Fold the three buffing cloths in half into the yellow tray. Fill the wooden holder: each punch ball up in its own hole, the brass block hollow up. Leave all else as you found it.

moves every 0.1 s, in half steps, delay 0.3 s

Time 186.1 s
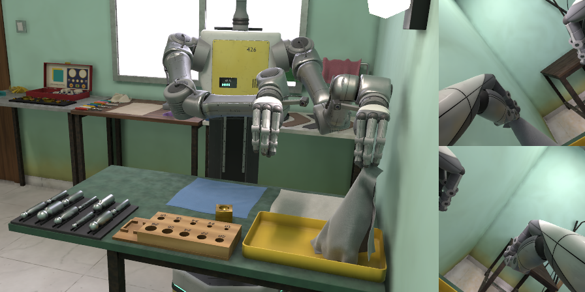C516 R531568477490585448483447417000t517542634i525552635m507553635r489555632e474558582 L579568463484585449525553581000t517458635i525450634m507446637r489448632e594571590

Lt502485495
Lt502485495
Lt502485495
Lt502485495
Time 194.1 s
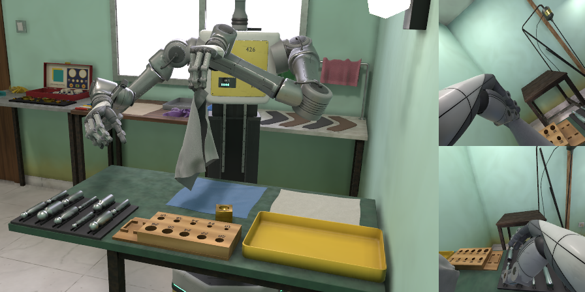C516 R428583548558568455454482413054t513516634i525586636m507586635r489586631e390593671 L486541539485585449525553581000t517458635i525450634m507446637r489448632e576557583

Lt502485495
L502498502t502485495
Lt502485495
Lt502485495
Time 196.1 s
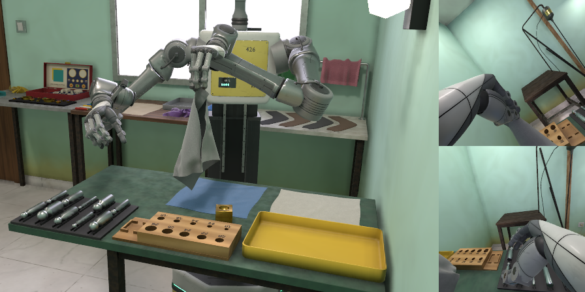C516 R428583548558568456454482413054t513516634i525586636m507586635r489586631e390593670 L487541539485585449525553581000t517458635i525450634m507446637r489448632e577557583

Lt502485495
Lt502485495
Lt502485495
Lt502485495
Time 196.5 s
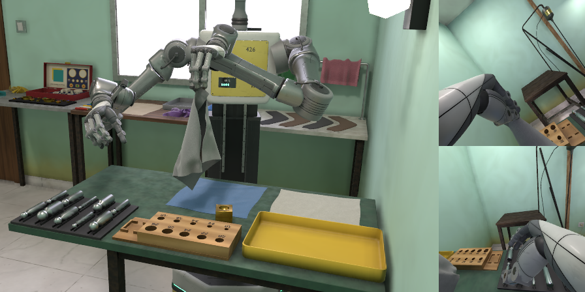C516 R428583548558568456454482413054t513516634i525586636m507586635r489586631e390593670 L487541539485585449525553581000t517458635i525450634m507446637r489448632e577557583

Lt502485495
Lt502485495
Lt502485495
Lt502485495
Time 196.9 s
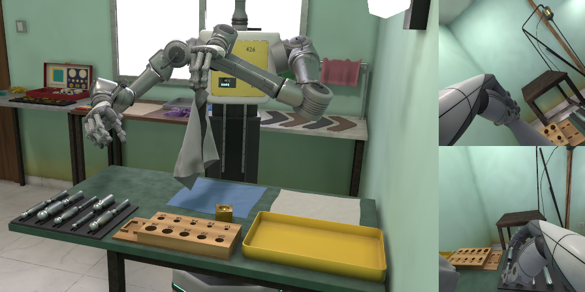C516 R428583548558568456454482413054t513516634i525586636m507586635r489586631e390593670 L487541539485585449525553581000t517458635i525450634m507446637r489448632e577557583

Lt502485495
Lt502485495
Lt502485495
Lt502485495
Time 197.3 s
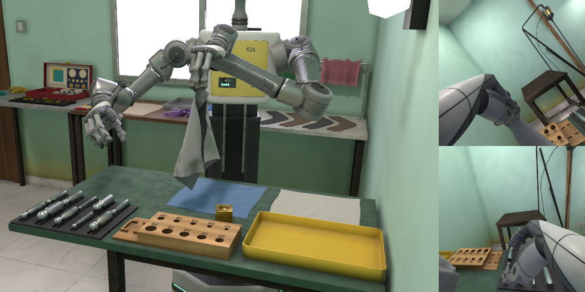C516 R428583548558568456454482413054t513516634i525586636m507586635r489586631e390593670 L487541539485585449525553581000t517458635i525450634m507446637r489448632e577557583

Lt502485495
Lt502485495
Lt502485495
Lt502485495
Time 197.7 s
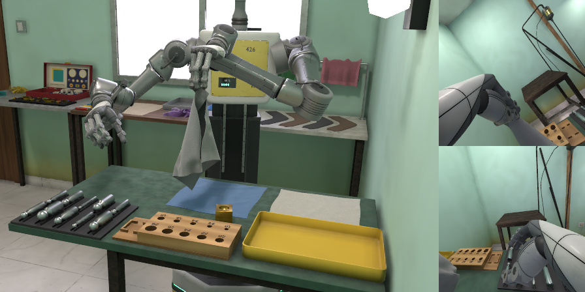C516 R428583548558568456454482413054t513516634i525586636m507586635r489586631e390593670 L487541539485585449525553581000t517458635i525450634m507446637r489448632e577557583

Lt502485495
Lt502485495
Lt502485495
Lt502485495
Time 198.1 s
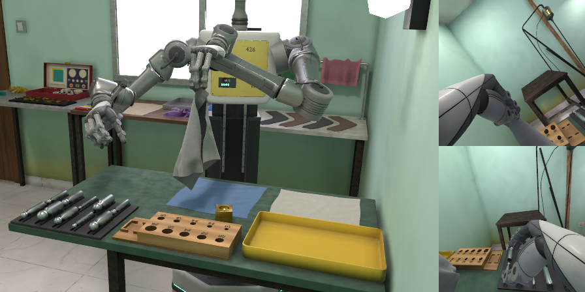C516 R428583548558568456454482413054t513516634i525586636m507586635r489586631e390593670 L487541539485585449525553581000t517458635i525450634m507446637r489448632e577557583

Lt502485495
Lt502485495
Lt502485495
Lt502485495
Lt502485495
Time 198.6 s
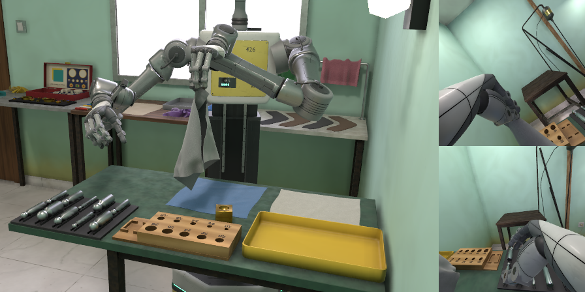C516 R428583548558568456454482413054t513516634i525586636m507586635r489586631e390593670 L487541539485585449525553581000t517458635i525450634m507446637r489448632e577557583

Lt502485495
Lt502485495
Lt502485495
Lt502485495
Lt502485495
Lt502485495
Lt502485495
Lt502485495
Lt502485495
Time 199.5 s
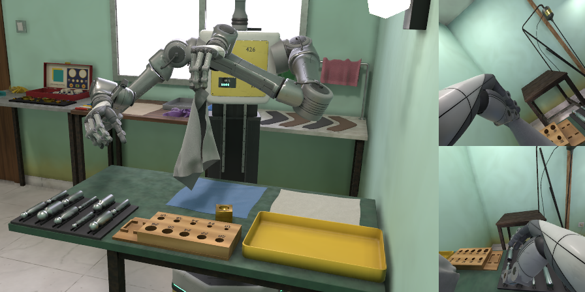C516 R428583548558568456454482413054t513516634i525586636m507586635r489586631e390593670 L487541539485585449525553581000t517458635i525450634m507446637r489448632e577557583

Lt502485495
Lt502485495
Lt502485495
Lt502485495
Lt502485495
Lt502485495
Lt502485495
Lt502485495
Lt502485495
Lt502485495
Lt502485495
Lt502485495
Lt502485495
Lt502485495
Lt502485495
Lt502485495
Lt502485495
Lt502485495
Lt502485495
Lt502485495
Lt502485495
Lt502485495
Lt502485495
Lt502485495
Lt502485495
Lt502485495
Lt502485495
Lt502485495
Lt502485495
Lt502485495
Lt502485495
Lt502485495
Lt502485495
Lt502485495
Lt502485495
Lt502485495
Lt502485495
Lt502485495
Lt502485495
R504498503500500498500 L504498503500504500500t502485495
L504498503500508498500t502485495
R504500501499498496500 L506498503500510498500t502485495
R506500501499498496500 L506496503500514500500t502485495
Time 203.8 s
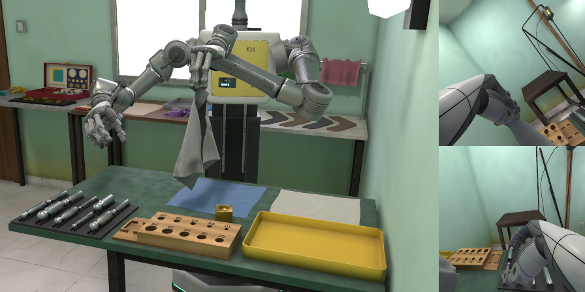C516 R428583548558568456454482413054t513516634i525586636m507586635r489586631e390593670 L487541539485585449525553581000t517458635i525450634m507446637r489448632e577557583

R506502501499498494500 L506496501500516500500t502485495
R508502501499496494500 L508498501500520500500t502485495
R508502501499496492500 L508498503500522498500t502485495
R508502501499496490500 L510496501502526498500t502485495
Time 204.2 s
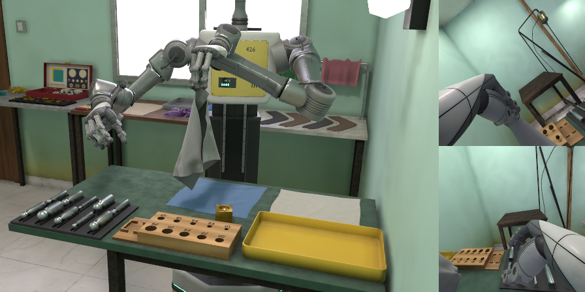C516 R429583548560567456455483413054t513516634i525586636m507586635r489586631e391593671 L487541539482585451531552579000t517458635i525450634m507446637r489448632e580557583

R508504501499496490500 L510496501502528498500t502485495
R508506501497496490500 L510496499500530500500t502485495
R510506501498496488500 L510496501500532500500t502485495e546490502
R512504502500496488500 L510496501502532498500t502485495
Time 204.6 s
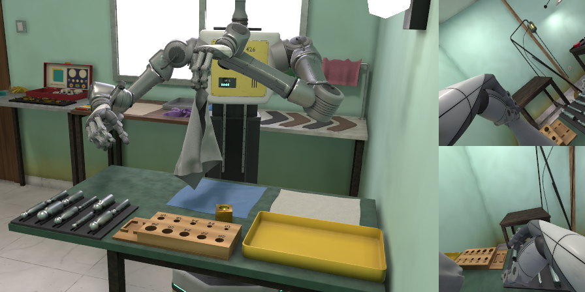C516 R430584548564563457456485412054t513516634i525586636m507586635r489586631e391594671 L487541539477586454542552575000t517458635i525450634m507446637r489448632e586558584

R512504500500496488500 L510496501502532498500t502485495
R510506499498496488500 L510496499502534498500t502485495
R508506501498496488500 L510498499502534498500t502485495
R510504501499496490500 L510496499502532498500t502485495
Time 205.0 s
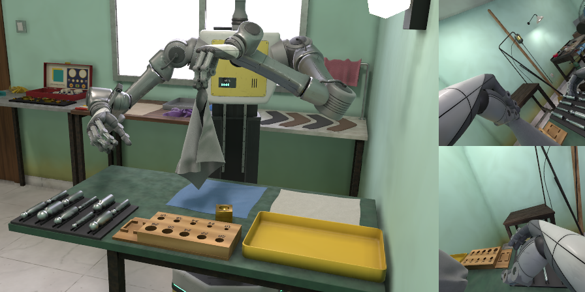C516 R432585548570557458457487410054t513516634i525586636m507586635r489586631e392595672 L489541539469586460557550565000t517458635i525450634m507446637r489448632e595556584

R510504501499496490500 L510496499500532498500t502485495
R512506500498496488500 L508494499500534500500t502485495
R510506499498496488500 L508496499502534498500t502485495
R510504499500494488500 L510496499502532498500t502485495
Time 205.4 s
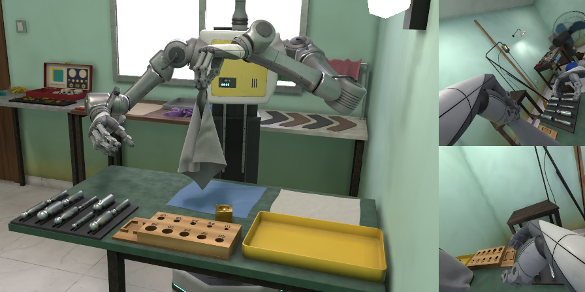C516 R434587547577550460459491409054t513516634i525586636m507586635r489586631e393596673 L490541539462588471573548548000t517458635i525450634m507446637r489448632e603552584

R510504501500494488500 L508496499502532498500t502485495
R510504501498496488500 L508496499502532498500t502485495
R510506499497496490500 L508496499502532498500t502485495
R510506499499496490500 L508496501502532498500t502485495
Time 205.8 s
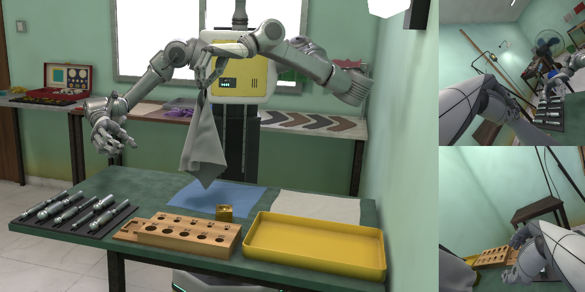C516 R436588547582543463462493408054t513516634i525586636m507586635r489586631e393596673 L491540539458588480583547530000t517458635i525450634m507446637r489448632e608545584

R510506499500496488500 L508496501502532498500t502485495
R510504501498496488500 L508494501500532498500t502485495
R512504502498496488500 L508496499501532496500t502485495
R512504502499496490500 L506496499503530496500t502485495
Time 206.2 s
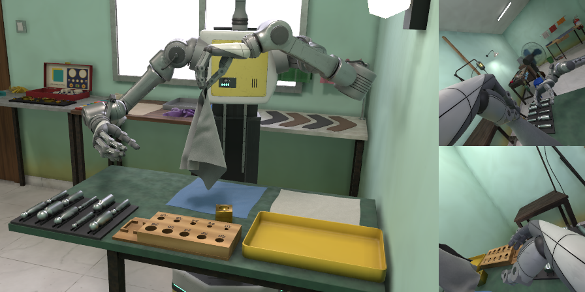C516 R438589547587536465464495407054t513516634i525586636m507586635r489586631e393596674 L492540539455589491588545511000t517458635i525450634m507446637r489448632e608540583

R510506499499496490500 L506496501502528498500t502485495
R508504499499496490500 L506496501500526498500t502485495
R508502501499496492500 L506498501500524498500t502485495
R508502501499496494500 L504498503500522498500t502485495
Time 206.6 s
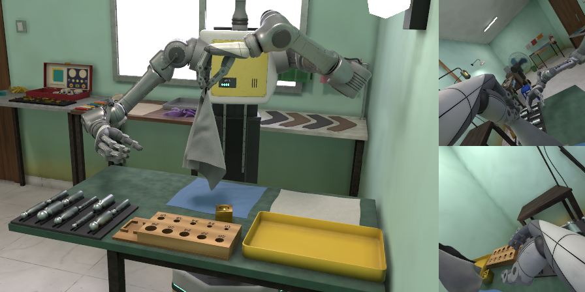C516 R440590547590528467467498406054t513516634i525586636m507586635r489586631e393597674 L493540538456590502590544492000t517459635i525450634m507447637r489448632e602538581

R508502501499498494500 L506496503500518498500t502485495
R508502501499498494500 L504496501500516498500t502485495
R506500503499498494500 L504498501502514498500t502485495
R504500503 L504498503500510498500t502485495
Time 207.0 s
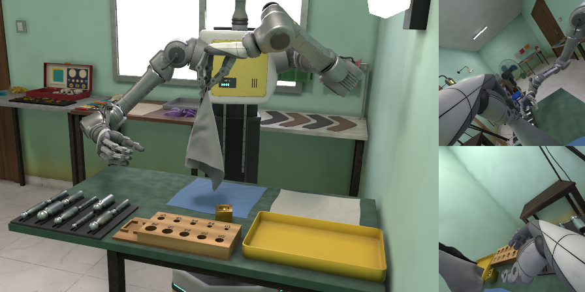C516 R441591546593523470469499405054t513516634i525586636m507586635r489586631e393596673 L494540538458590509587543478000t517459635i525450634m507447637r489448632e596537580

R504500503500498498500 L504496503500508498500t502485495
Lt502485495
L502498502500502500500t502485495
Lt502485495
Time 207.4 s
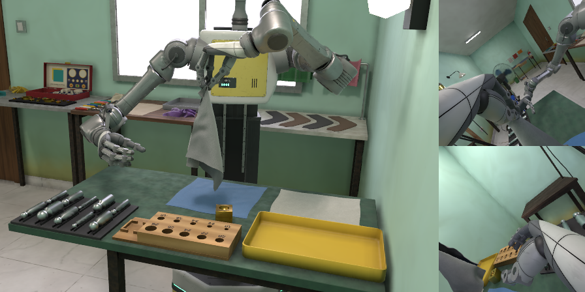C516 R442592546594518471470500404054t513516634i525586636m507586635r489586631e394597673 L494539538460591515585542468000t517459635i525450634m507447637r489448632e591535579

Lt502485495
Lt502485495
Lt502485495
Lt502485495
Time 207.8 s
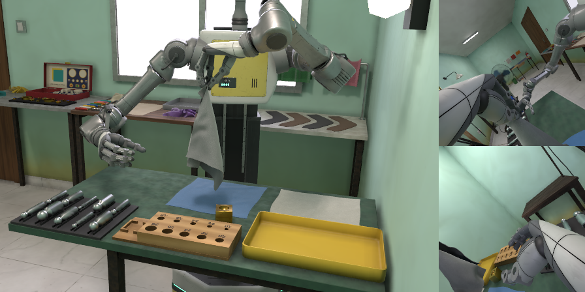C516 R443592546594518472471500404054t513516634i525586636m507586635r489586631e394597673 L494539538461591516584542466000t517459635i525450634m507447637r489448632e590534579

R506498501 Lt502485495
Lt502485495
Lt502485495
Lt502485495
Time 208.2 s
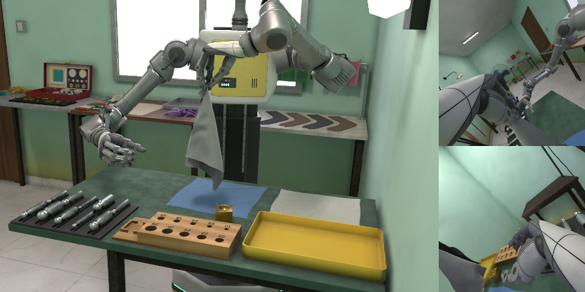C516 R443592546594518472471500404054t513516634i525586636m507586635r489586631e394597673 L494539538461591516584542466000t517459635i525450634m507447637r489448632e590534579

Lt502485495
R504496501t500501500i500499500m500499500r500499500 Lt502485495
R506492499500498498500t501504500i500495500m500496500r500495500 Lt502485495
R510486497500494498500t501508500i500492500m500492500r500492500 Lt502485495
R515478492498490498500t502510500m500490500r500490500 Lt502485495
R520472487498486498500t501504500i500494500m500496500r500495500 Lt502485495
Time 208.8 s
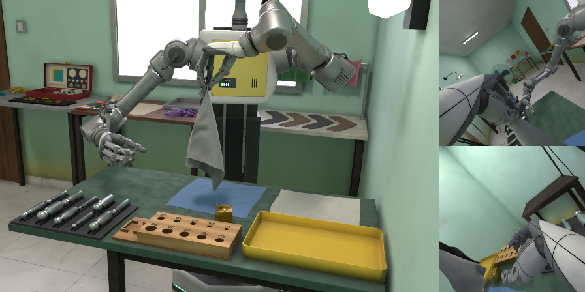C516 R443592546594518472471500404053t513516634i525585636m507585635r489586631e394597672 L494539538461591516584542466000t517459635i525450634m507447637r489448632e590534579

R527466484499482496500t501503500i500495500m500496500r500495500 L504498503t502485495
R531462480499478496500t500499500i500499500m500501500 Lt502485495
R537458479499478494500t500504499i500498499m500498500r500498500 Lt502485495
R542456478501478496500t500499500i500499500m500500501 Lt502485495
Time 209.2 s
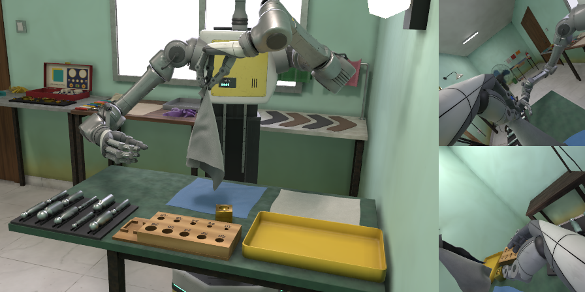C516 R446589544596516478477500403036t514525634i525577636m507576635r489577631e393596668 L494539538461591515584542466000t517459635i525450634m507447637r489448632e590534579

R545458478501480496500t500503500m500498500 Lt502485495
R547460478499482496500t500503500i500498500m500499500 Lt502485495
R549464481499486496500t500500501i501500500 Lt502485495
R551466481498488498500t500501500i500501500 Lt502485495
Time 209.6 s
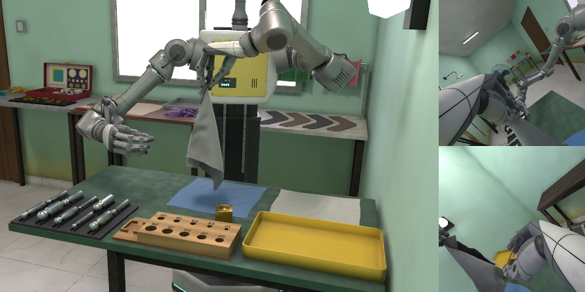C516 R453581540599512493493501400032t515526634i525574635m507575635r489574631e394594656 L495539538461591516584542466000t517459635i525450634m507447637r489448632e590534579

R555470483i500501500m500499500 Lt502485495
R557472484500496500500 Lt502485495
R557474486 Lt502485495
R555476485 Lt502485495
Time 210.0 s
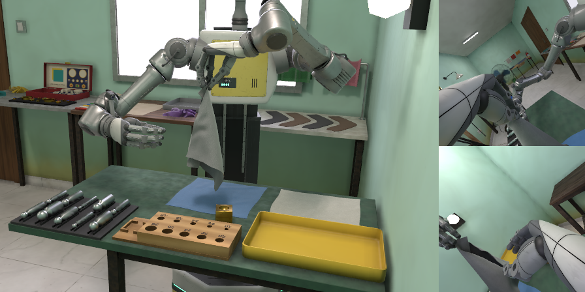C516 R463574536600509504504500400031t515527634i525574635m507575635r489574631e396592644 L495539538461591516584542466000t517459635i525450634m507447637r489448632e590534579

R552482487 Lt502485495
R550484489 Lt502485495
R548490491 Lt502485495
R544492490 Lt502485495
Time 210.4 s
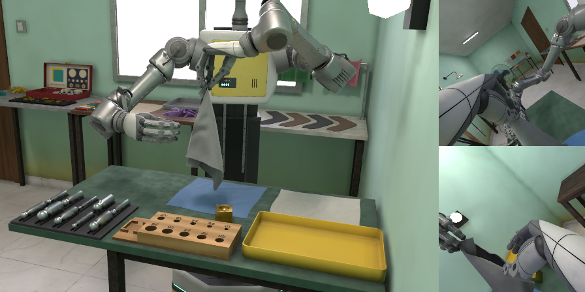C516 R474569532599509506506500400030t515528634i525574635m507574635r489574631e399591637 L495539538461591516584542466000t517459635i525450634m507447637r489448632e590534579

R540498491 Lt502485495
R536498491 Lt502485495
R531498494 Lt502485495
R529496496 Lt502485495
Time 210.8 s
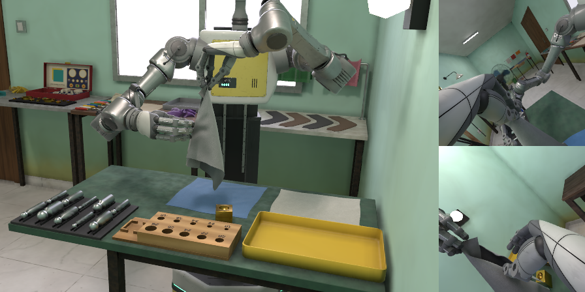C516 R483567530599509506506500400030t515528634i525574635m507574635r489574631e403591632 L495539538461591516584542466000t517459635i525450634m507447637r489448632e590534579

R525498495 Lt502485495
R521498497 Lt502485495
R516498498 Lt502485495
R512498500 Lt502485495
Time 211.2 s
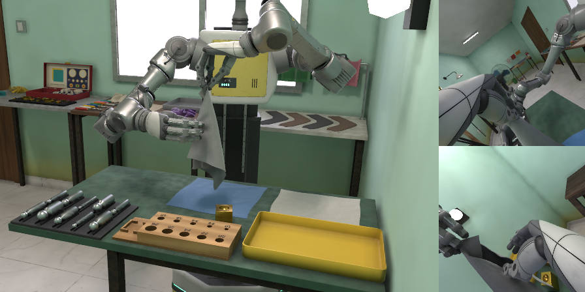C516 R490567528599509506506500400030t515528634i525574635m507574635r489574631e406592628 L495539538461591516584542466000t517459635i525450634m507447637r489448632e590534579

R508498501 Lt502485495
Lt502485495
Lt502485495
Lt502485495
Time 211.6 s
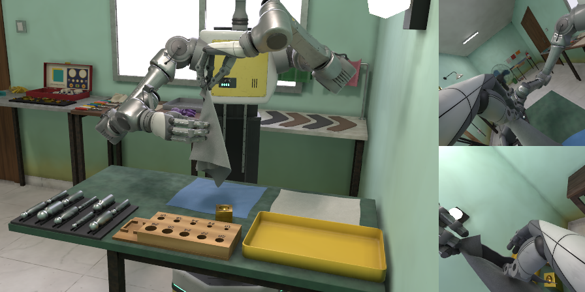C516 R493567527599509506506500400030t515528634i525574635m507574635r489574631e408593627 L495539538461591516584542466000t517459635i525450634m507447637r489448632e590534579

Lt502485495
Lt502485495
Lt502485495
Lt502485495
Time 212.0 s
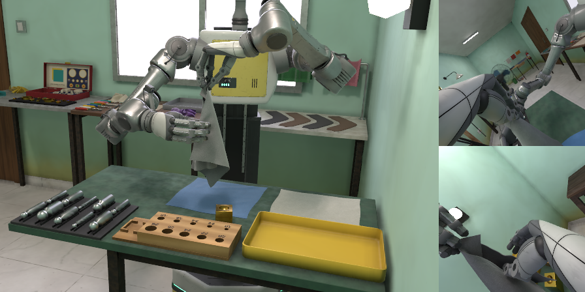C516 R493567527599509506506500400030t515528634i525574635m507574635r489574631e408593627 L495539538461591516584542466000t517459635i525450634m507447637r489448632e590534579

Lt502485495
Lt502485495
Lt502485495
Lt502485495
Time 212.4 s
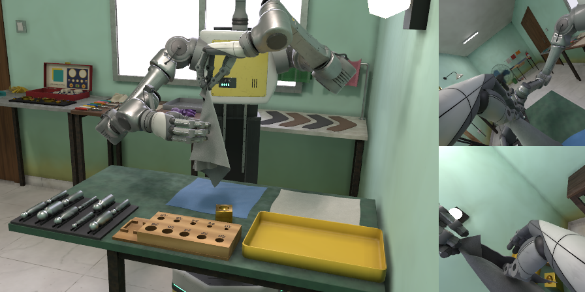C516 R493567527599509506506500400030t515528634i525574635m507574635r489574631e408593627 L495539538461591516584542466000t517459635i525450634m507447637r489448632e590534579

Lt502485495
Lt502485495
Lt502485495
Lt502485495
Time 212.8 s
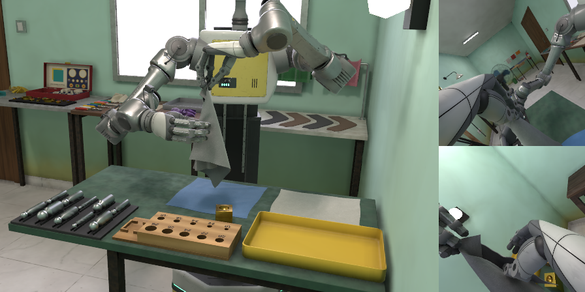C516 R493567527599509506506500400030t515528634i525574635m507574635r489574631e408593627 L495539538461591516584542466000t517459635i525450634m507447637r489448632e590534579

Lt502485495
Lt502485495
Lt502485495
Lt502485495
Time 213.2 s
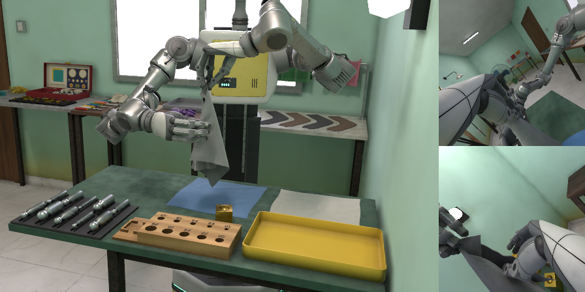C516 R493567527599509506506500400030t515528634i525574635m507574635r489574631e408593627 L495539538461591516584542466000t517459635i525450634m507447637r489448632e590534579

Lt502485495
Lt502485495
Lt502485495
Lt502485495
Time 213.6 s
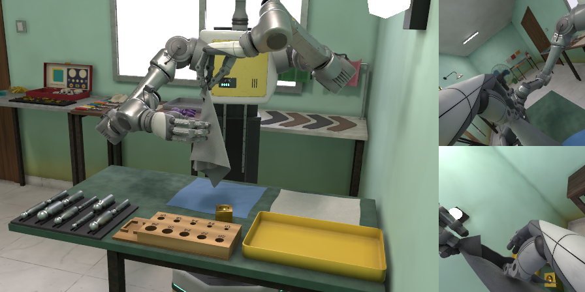C516 R493567527599509506506500400030t515528634i525574635m507574635r489574631e408593627 L495539538461591516584542466000t517459635i525450634m507447637r489448632e590534579

Lt502485495
Lt502485495
Lt502485495
Lt502485495
